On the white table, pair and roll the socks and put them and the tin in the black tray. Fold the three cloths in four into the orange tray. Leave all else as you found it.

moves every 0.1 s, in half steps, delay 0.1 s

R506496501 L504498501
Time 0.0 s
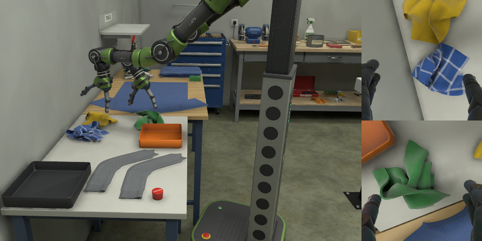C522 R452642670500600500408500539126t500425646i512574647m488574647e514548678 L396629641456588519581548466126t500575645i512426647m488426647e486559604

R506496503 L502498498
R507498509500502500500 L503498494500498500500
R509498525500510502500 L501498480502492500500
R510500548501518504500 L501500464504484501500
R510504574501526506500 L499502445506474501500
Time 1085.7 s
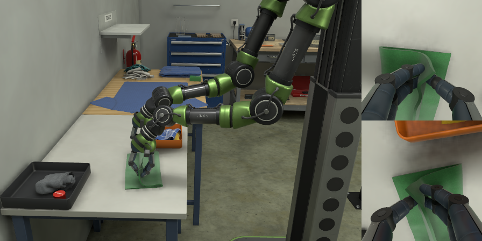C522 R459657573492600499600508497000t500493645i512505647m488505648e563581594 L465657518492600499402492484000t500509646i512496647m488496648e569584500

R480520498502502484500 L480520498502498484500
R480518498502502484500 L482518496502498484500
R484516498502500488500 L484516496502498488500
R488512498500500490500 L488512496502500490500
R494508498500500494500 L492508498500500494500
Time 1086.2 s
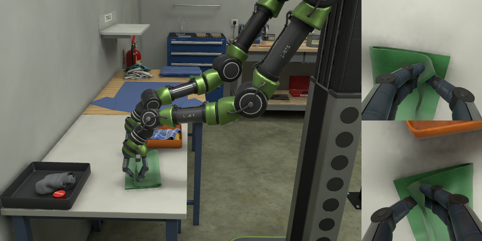C522 R454661572503600500600497495000t500493645i512505647m488505648e549574591 L460662518503600500402504483000t500509646i512496647m488496648e557579502

L496502500500500496500
R500500500500500498500
hold
hold
hold
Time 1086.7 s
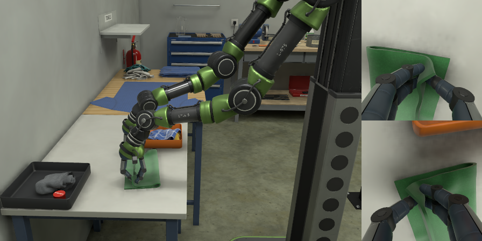C522 R453663572506600500600494496000t500493645i512505647m488505648e544571590 L459663518507600501402507483000t500509646i512496647m488496648e553577503

hold
hold
hold
L504496500
hold
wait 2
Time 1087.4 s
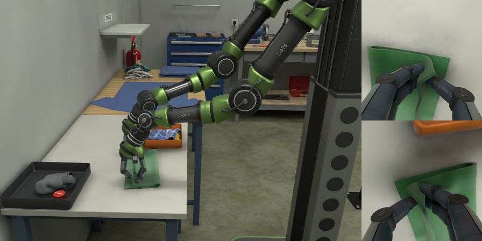C522 R453663572507600500600494496000t500493645i512505647m488505648e544571590 L459663518507600501402507483000t500509646i512496647m488496648e553578503

Rt500522488 Li500507496
Rt500513493i500491495m500489494 Lt500495497i500501498m500503497
Rt500494498i500508499m500507498 Lt500509499i500487500m500488499
Rt500479500i500520500m500519499 Lt500519500i500480500m500482499
Rt500476501i500523500m500522499 Lt500522500i500477500m500479499
Rt500480501i500520500m500520500 Lt500515500m500482500
Rt500491500i500510500m500510500 Lt500506500i500491500
Rt500498500i500503500
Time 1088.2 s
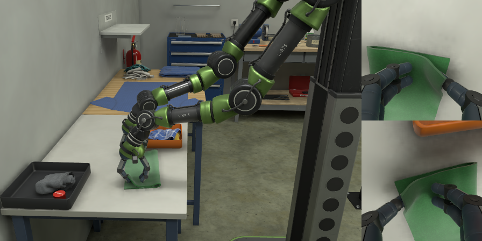C522 R453663572507600500600493496040t500470645i512528646m488527646e544571590 L459663518507600501402507483039t500530645i512473646m488474646e553578503

Lm500498500
R504498500
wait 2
R504498502
R506498502
hold
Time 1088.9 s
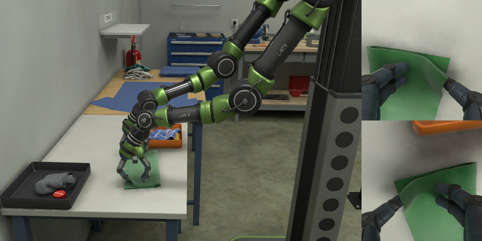C522 R453663572507600500600493496042t500470645i512529646m488529646e545571590 L459663518507600501402507483042t500530645i512471647m488471646e553578503

hold
R504496500
R502494500 L502496500
R502492500 L500492500
R500488500 L498488500
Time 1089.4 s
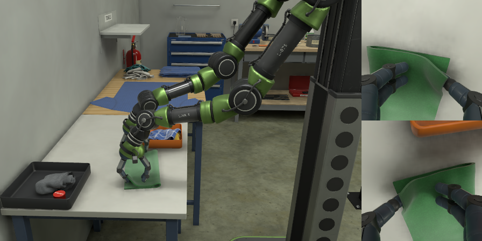C522 R454662572507600500600493496042t500470645i512529646m488529646e545572590 L459663518507600501402507483042t500530645i512471647m488471646e553578503

R500484500 L498484500
R496480500 L496480500
R496476500 L496478500
R494474500500502504500 L494474498500500504500
R494472498500502506500 L494472498500500506500
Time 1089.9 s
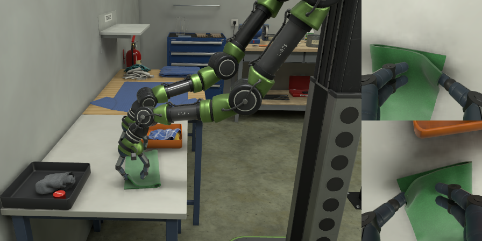C522 R453659572506600500600494495042t500470645i512529646m488529646e546572590 L458659518507600501402507483042t500530645i512471647m488471646e553578502

R494470498500500510500 L494470498500500510500
R494468498500500512500 L494468500498500512500
R496466500498502514500 L496466500498498512500
R498464500498504514500 L496462500498498514500
R502458500498506514500 L502460500498496514500
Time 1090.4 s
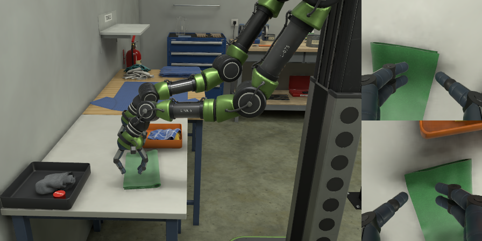C522 R451652572497600500600502494042t500470645i512529646m488529646e552576591 L456652517498600500402498482042t500530645i512471647m488471646e558580502

R506456502498508514500 L506458500498494516500
R510452502498510514500 L510454502498494516500
R514454502498510514500 L514452502500494514500
R514456500498510514500 L514454502500494514500
R512462500498508512500 L512460500500494512500
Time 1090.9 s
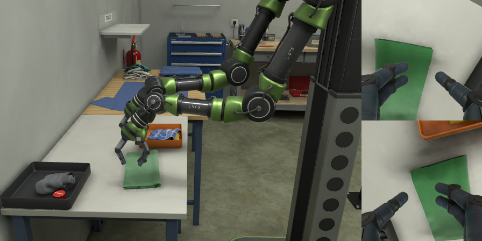C522 R452642572487599499598513487042t500470645i512529646m488529646e560580593 L457642518487599499403487478042t500530645i512471647m488471646e566583501

R508472500498506508500 L508474500
R504482500498504506500 L504484500498496504500
L502492500498498502500
hold
hold
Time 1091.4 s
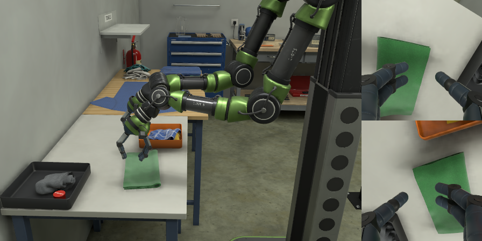C522 R453639572483598498597517484042t500470645i512529646m488529646e563581593 L458639518483599498404483476042t500530645i512471647m488471646e568584501

hold
R504498500500502500500t500496500i500504500m500504500 L506498500
R506498498500504500500t500488500i500512500m500512500 L510498498502500502500
R512500494500510498500t500480500i500520500m500520500 L518498494502500504500
R520500492498518496500t500475500i500525500m500525500 L528496488502500508500
R526500488496526496500t500475500i500525500m500525500 L538494483500500510500
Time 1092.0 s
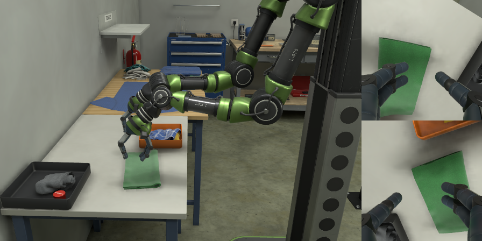C522 R454639571484599499597516479078t500452646i512546647m488546647e563582593 L460639517481598499405481476042t500530645i512471647m488471646e571585500

R530502484496530496500 L548494479500500512500
R534502481496534494500 L550492477502500514500
R534504481496536494500 L552492477502500514500
R534502481496536494500 L552494477502500514500
R532504482496534494500m500501500 L552494477502500514500
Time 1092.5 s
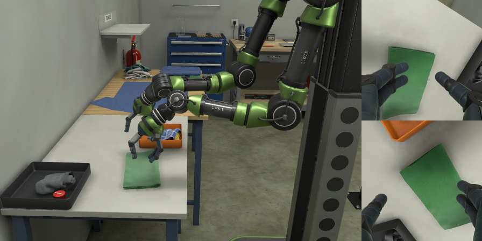C522 R461640568487599499589511456111t500435646i512563647m488563647e565582591 L470637512472596500407473475042t500530645i512471647m488471646e586588495

R534504481496534494500 L552494477502500514500
R534504481496536492500 L554494477500500514500
R534504479498536494500 L554496479500500512500
R532508478498536494500 L554496479502502512500
R532512476498538494500 L554498481502502510500
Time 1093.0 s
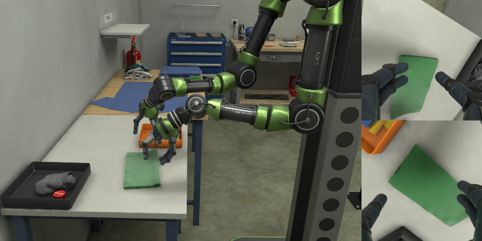C522 R467641564491600499577507436112t500435646i512563647m488564647e565581588 L480636508464593501410465475042t500530645i512471647m488471646e599589492

R532514472498540494500 L554500481502504510500
R534516469498540494500 L554502483502504510500
R531516468500540496500 L556502483504504510500
R532516470500540496500 L556502483504502510500
R532516470500540494500 L556500483502502510500
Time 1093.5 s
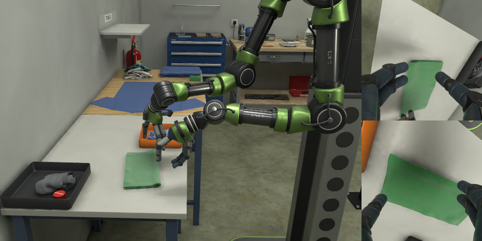C522 R474645557494600500552503415112t500435646i512563647m488564647e562579583 L492637504456590504412458477042t500530645i512471647m488471646e616587489

R532516470498540494500 L556502483502502510500
R531516468498538494500 L556502485502504510500
R534518469498538496500 L556502483502504508500
R532516470500538496500 L554502485502504508500
R530516474500536496500 L550502485502502508500
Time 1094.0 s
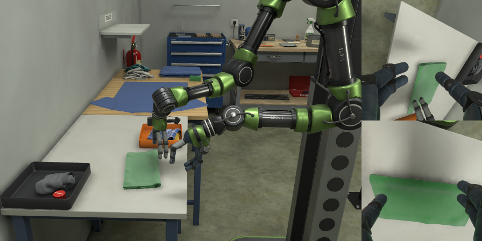C522 R481649550498600500526501403112t500435646i512563647m488564647e558576578 L503637500451587507414453478042t500530645i512471647m488471646e630583488

R524512478500530496500 L542502487502502508500
R518508484498522496500 L530500492
R512504490 L518500498
L510500500
R504500500500502500500
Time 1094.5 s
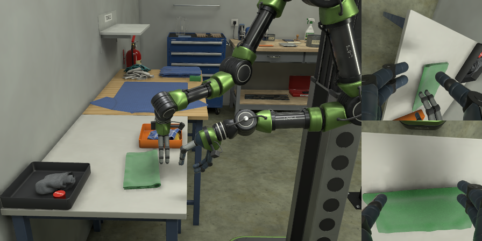C522 R484651546500600500511500401112t500435646i512563647m488564647e556574575 L509637498448585508416450478042t500530645i512471647m488471646e637580488

hold
hold
hold
B504500500
B514500500
B528500500
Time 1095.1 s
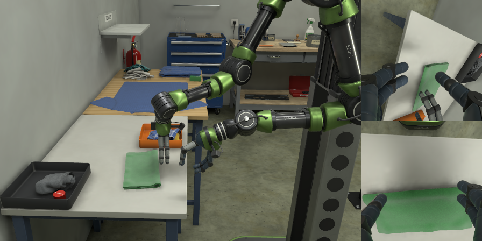C522 R484651546500600500510500401112t500435646i512563647m488564647e556574575 L509637498448585508416450478042t500530645i512471647m488471646e636580488

B538500500
B542500500
B537500500
B526500500
hold
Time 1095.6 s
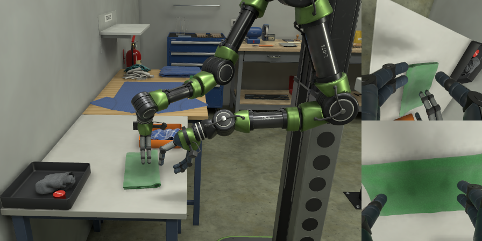C522 R462652547501600500510500401112t500435646i512563647m488564647e535574575 L487638498448585508416451478042t500530645i512471647m488471646e616580488

hold
hold
hold
hold
hold
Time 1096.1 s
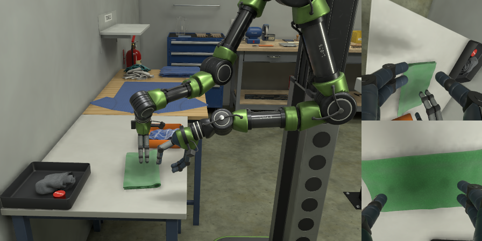C522 R465650547499600500511500401112t500435646i512563647m488564647e536574576 L490637498447585508416450478042t500530645i512471647m488471646e616580488

hold
hold
hold
hold
hold
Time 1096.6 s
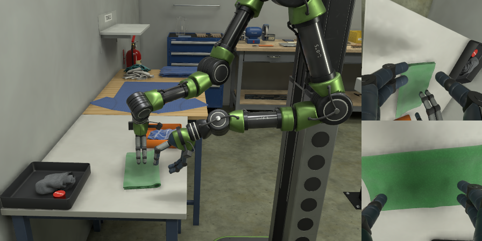C522 R463651547500600500510500401112t500435646i512563647m488564647e535574575 L488638498448585508416451478042t500530645i512471647m488471646e616580488

hold
hold
R502502502
R504504502
R504510502
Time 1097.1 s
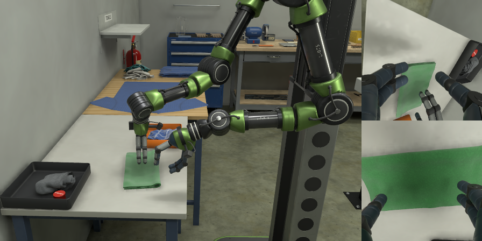C522 R463651547500600500510500401112t500435646i512563647m488564647e535574575 L488638498448585508416451478042t500530645i512471647m488471646e616580488

R502518500
R500526500
R498534500
R498536500
R498536500
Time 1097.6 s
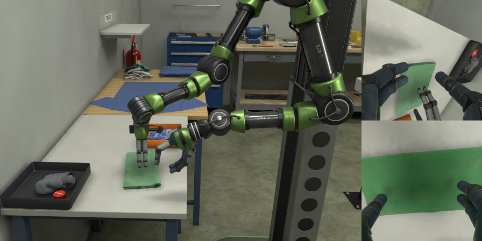C522 R463655547500600500510500401112t500435646i512563647m488564647e533573574 L488638498448585508416450478042t500530645i512471647m488471646e616580488

R500534502
R500528500
R500520502
hold
R500504502
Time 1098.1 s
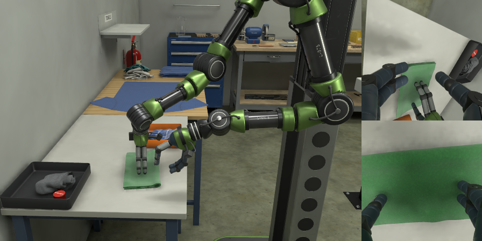C522 R462662546500600500510500401112t500435646i512563647m488564647e529570572 L488638498448585508416450478042t500530645i512471647m488471646e616580488

hold
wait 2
R502500500
R502502500
R502504500
R502504502
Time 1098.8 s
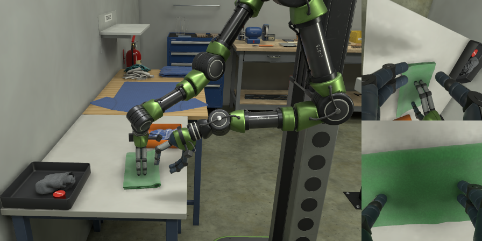C522 R462663546500600500510500401112t500435646i512563647m488564647e528569571 L488638498448585508416450478042t500530645i512471647m488471646e616580488

hold
R502500502
hold
hold
R502500502
R502502502
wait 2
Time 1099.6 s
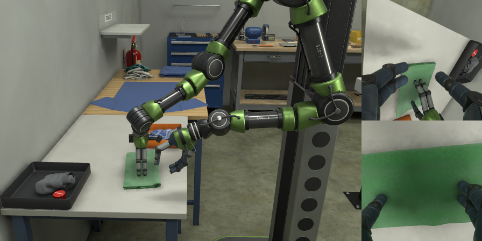C522 R462664546500600500510500401112t500435646i512564647m488564647e528568571 L488638498448585508416450478042t500530645i512471647m488471646e616580488

hold
R504500502498500500500i500501500
R506502502
R506502502498498498500
R504500502498496498500
R504500502498492500500
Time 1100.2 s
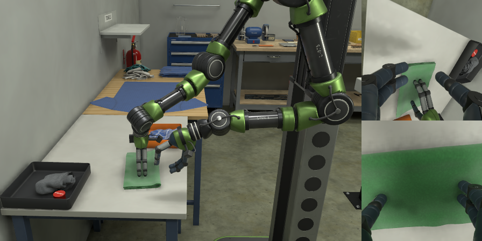C522 R463665546501600499511499401112t500435646i512564647m488564647e528569572 L488638498448585508416450478042t500530645i512471647m488471646e616580488

R504502502498488500500t500500499
R504502502500484500500
R502502502500480500500
R500502504500476500500t500501500
R500500504500474500500
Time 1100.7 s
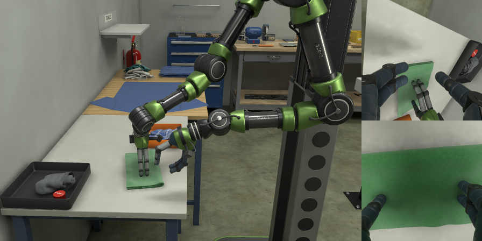C522 R463665547501600499521499402113t500435645i512564647m488564647e531571573 L488638498448585508416450478042t500530645i512471647m488471646e616580488

R502500504500472502500i500499500
R502502504500470502500
R504502504500470500500t500500501
R502502504500470500500
R502502504500470500500
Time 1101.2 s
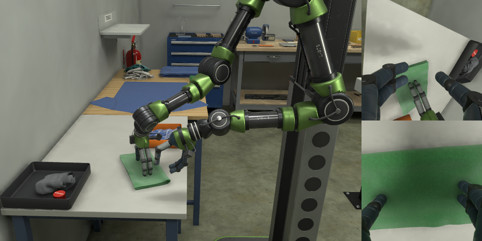C522 R463665547501600499540499409112t500435645i512564647m488564647e535574575 L488638498448585508416450478042t500530645i512471647m488471646e616580488

R500502504498470500500
R502502504498470500500
R502502504500470500500t500501500
R502502504500470502500
R502502502500472502500
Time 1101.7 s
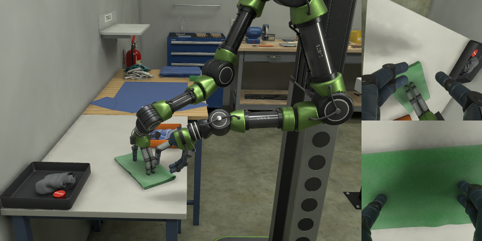C522 R463665548501600499559499419112t500435646i512564647m488564647e539577578 L488638498448585508416450478042t500530645i512471647m488471646e616580488

R502502502498476500500
R502502502498480500500m500499500
R502502504498486500500
R502502504500492500500
hold
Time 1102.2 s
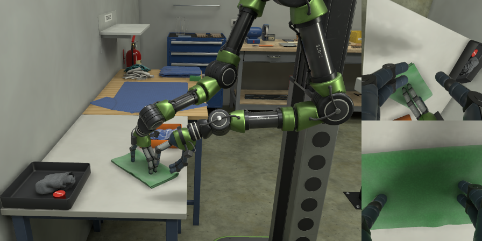C522 R463665548501600499570498429112t500435645i512564647m488564647e542579580 L488638498448585508416450478042t500530645i512471647m488471646e616580488

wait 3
R500502500
R500502500500496500500
R500500500500492500500i500499500m500501500
R500502502498488500500
R500502502498482500500
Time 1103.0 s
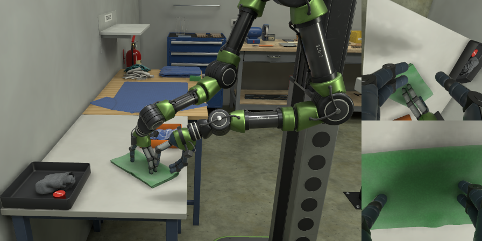C522 R463665548501600500573499431112t500435645i512564646m488564646e542579581 L488638498448585508416450478042t500530645i512471647m488471646e616580488

R502502504500476500500
R502502504500472500500
R502502504500470500500m500499500
R502502504498470500500
R502502504498468500500
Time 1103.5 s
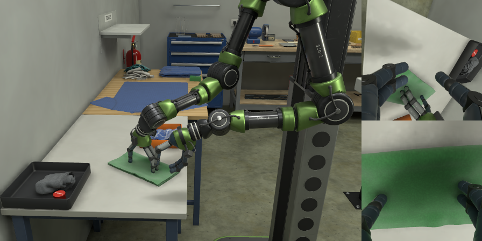C522 R462665548501600500584499445112t500435645i512564646m488564646e545581583 L488638498448585508416450478042t500530645i512471647m488471646e616580488

R502502504498466500500t500500501
R502502504500464500500
R502502504500464500500m500501500
R502502506500464500500
R502502504498464500500
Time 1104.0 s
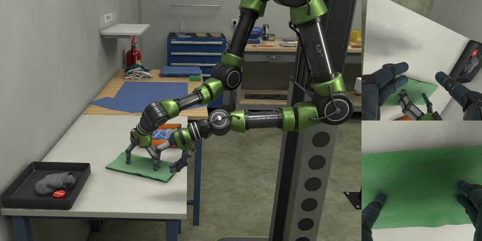C522 R463665549501600500594499467112t500434646i512564646m488563646e548583586 L488638498448585508416450478042t500530645i512471647m488471646e616580488

R502504504498466500500
R502502504498468500500
R502502504500472500500t500500499
R502502504500476500500
R502502504500478500500i500500501
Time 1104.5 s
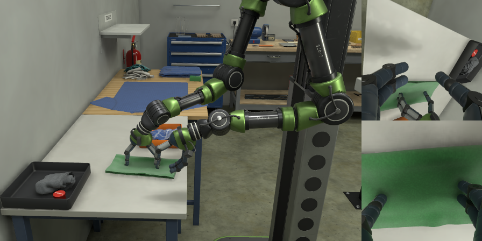C522 R462665550501600500599499490112t500435646i512564646m488564646e551584589 L488638498448585508416450478042t500530645i512471647m488471646e616580488

R502502502500484500500m500501501
R502504502500490500500t500501500
hold
hold
Ri500499500
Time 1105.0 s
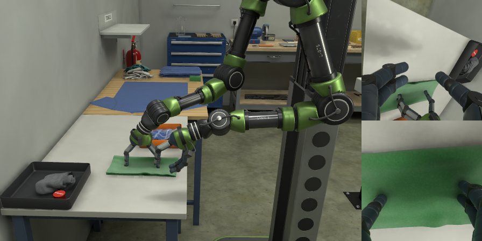C522 R462665550501600500600499498112t500435645i512564647m488564647e552584589 L488638498448585508416450478042t500530645i512471647m488471646e616580488

Rm500500499
hold
Rt500500501
Ri500499500
hold
B498500500
B496500500
Ri500499500 B495500500
B494500500
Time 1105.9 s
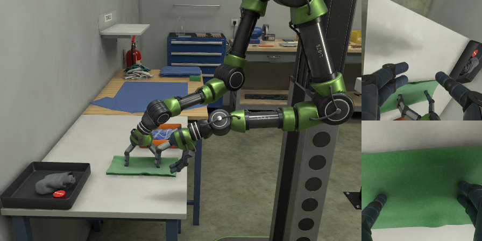C522 R463665550501600500600499498112t500434646i512564647m488564647e553584590 L489638498448585508416450478042t500530645i512471647m488471646e617580488

Rt500501500 B493500500
B492500500
Rt500502500 B491500500
B490500500
Ri500501499 B490500500
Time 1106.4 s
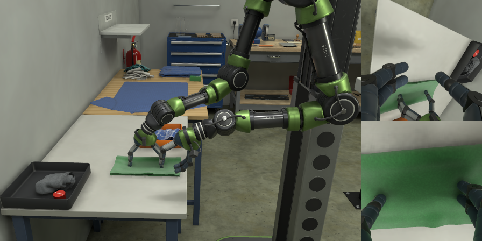C522 R467665550501600500600499498112t500434645i512563647m488563647e557584590 L493638498448585508416450478042t500530645i512471647m488471646e620580488

B490500500
Ri500501500 B489500500
Ri500501500m500501500 B489500500
B490500500
Rt500502501 B490500500
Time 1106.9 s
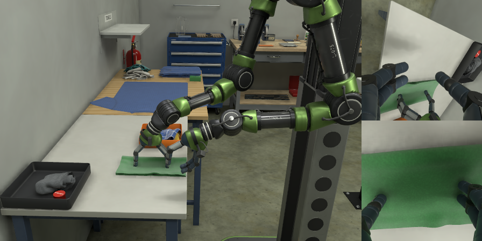C522 R473665550501600500600499499112t500434645i512564646m488564647e562584589 L498638498448585508416450478042t500530645i512471647m488471646e626580488

Rm500501500 B491500500
B492500500
B493500500
Ri500501501 B493500500
Rt500502500 B494500500
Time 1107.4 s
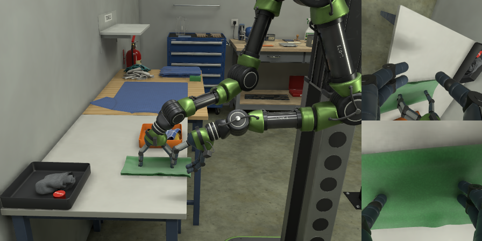C522 R477665550501600500600499499112t500435646i512564646m488564647e567584589 L503638498448585508416450478042t500530645i512471647m488471646e631580488

Rm500501500 B496500500
Rt500502500
B499500500
B498500500
B496500499
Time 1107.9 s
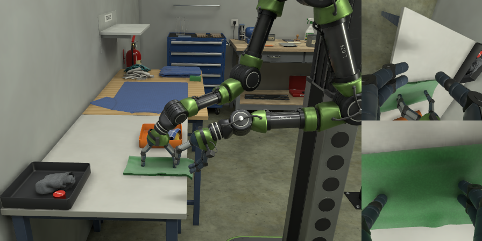C522 R479665550501600500600499499112t500436645i512565647m488565647e569584589 L505637498448585508416450478042t500530645i512471647m488471646e632580488

B493500499
R506502502i500499500 B492500500
Rt500501501i500499499 B492500500
B493500500
hold
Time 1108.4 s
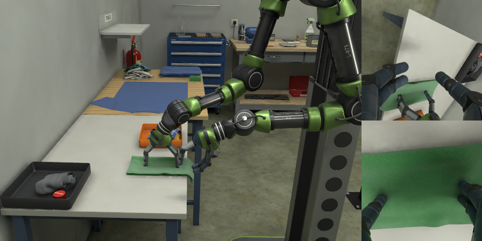C522 R483665550501600500600499498112t500435645i512564647m488564647e573584589 L509637498448585508416450478042t500530645i512471647m488471646e637580488

Rm500499500
Rt500501500
hold
hold
Rt500499500m500499500
